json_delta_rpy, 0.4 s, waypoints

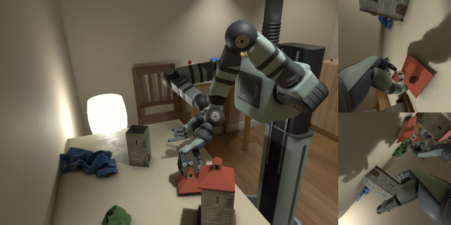R 447 -61 95, 84 -47 -25, 50 87 3, 60, tips 12 -10 103, 13 89 104, 5 36 62, -8 34 55. L 460 152 64, 14 48 -87, -96 27 0, 30, tips 13 -9 105, 13 -66 105, 5 -37 62, -8 -34 56. Base. Camera 721 756 568, -29 -87 -40, -94 33 -5

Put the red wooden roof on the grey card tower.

{"right": {"position": {"x": 0.1, "y": 0.1, "z": -0.1}, "thumb": {"thumb_x": 0.1, "thumb_y": 0.4, "thumb_z": 0.3}, "index": {"index_x": 0.0, "index_y": 0.1, "index_z": 0.0}, "middle": {"middle_x": 0.0, "middle_y": 0.0, "middle_z": 0.1}, "ring": {"ring_x": 0.0, "ring_y": 0.0, "ring_z": 0.1}}, "left": {"position": {"x": 0.5, "y": 0.5, "z": -0.6}, "rotation": {"roll": 0.1, "pitch": -0.1, "yaw": 0.0}, "grip": 0.26, "thumb": {"thumb_x": 0.1, "thumb_y": -5.7, "thumb_z": 0.0}, "index": {"index_x": 0.1, "index_y": 7.9, "index_z": 0.0}, "middle": {"middle_x": 0.0, "middle_y": 0.0, "middle_z": 0.9}, "ring": {"ring_x": 0.0, "ring_y": 0.7, "ring_z": -0.5}}}
